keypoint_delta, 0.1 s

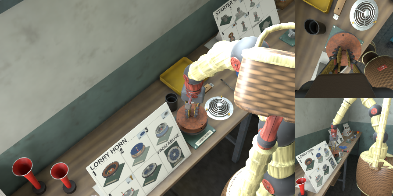R 97 1420 912, 0 100 1, 96 1 -29, 17. Base. Camera 1552, -6 82 58, 100 7 0

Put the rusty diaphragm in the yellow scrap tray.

R499497500517500494484500504 B500500500
